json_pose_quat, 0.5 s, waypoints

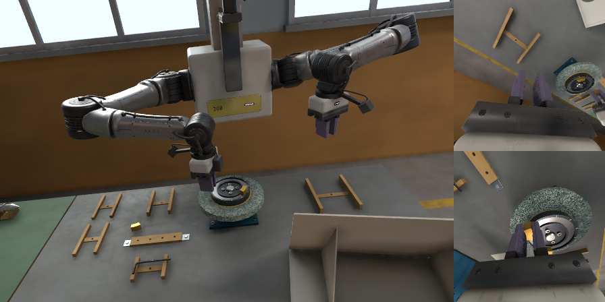R 453 -144 142, 1 -1 -100, -93 37 -1, 14. L 449 200 260, 0 0 -100, 37 -93 0, 19. Base. Camera 1127 -141 627, -87 8 -49, 14 99 -9
{"right": {"position": [0.453, -0.144, 0.142], "rotation": [0.001, -0.561, 0.828, -0.004], "gripper": 0.014}, "left": {"position": [0.449, 0.200, 0.260], "rotation": [0.002, -0.982, -0.188, 0.000], "gripper": 0.019}, "base": [0.000, 0.000, 0.000]}

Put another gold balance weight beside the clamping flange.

{"right": {"position": [0.389, -0.079, 0.131], "rotation": [0.002, -0.677, 0.736, 0.001], "gripper": 0.000}}
